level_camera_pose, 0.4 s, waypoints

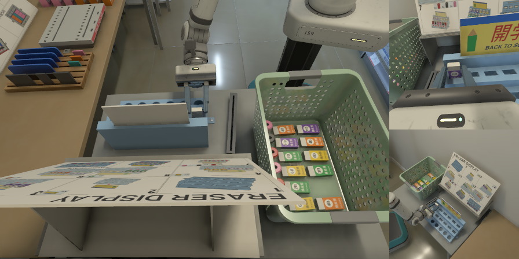R -30 505 358, 0 35 -94, -100 0 0, 36. Camera 1427, -6 86 50, 100 7 0
R493626340500535406400500500036

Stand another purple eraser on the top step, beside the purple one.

R498614345488540409401503514036
